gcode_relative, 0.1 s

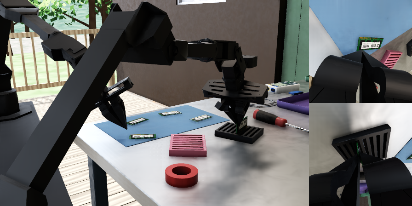R 618 -140 46, 38 20 -90, -48 88 -1, 3. L 357 -9 36, 43 -23 -87, 77 -40 49, 0. Camera 101 -770 313, 40 88 -26, 91 -42 -2

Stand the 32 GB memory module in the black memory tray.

T1 G91 G1 X-0.2 Y-0.4 Z-1.6 A0.0 B0.0 C0.0 S0.0
